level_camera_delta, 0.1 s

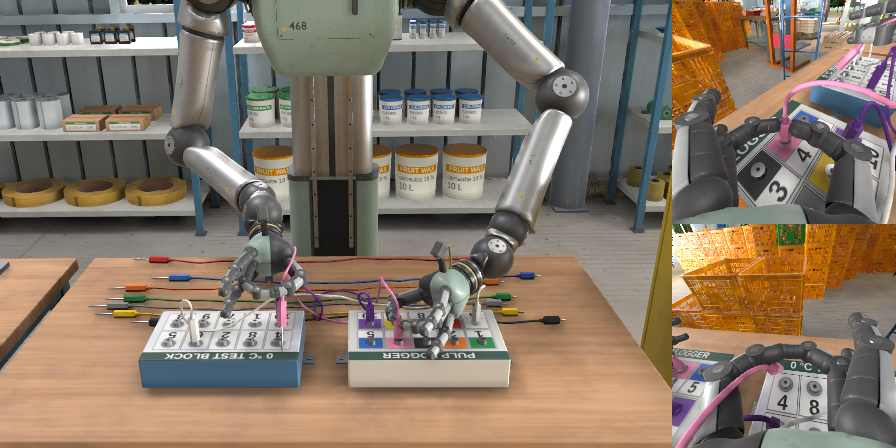R -111 525 973, 15 23 -96, -99 -1 -16, 0, tips 0 -7 127, 23 78 145, 0 3 129, -23 78 145. L 91 580 970, -77 23 -59, -59 10 80, 7, tips 0 15 128, 23 -77 146, 0 -10 132, -23 -78 145. Base. Camera 671, -1 38 92, 100 2 0

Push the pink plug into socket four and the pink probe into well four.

R500500499t500520484i500499500m500470471r500499500 L504514501501500499493t500479482i500500500m500532469r500501500
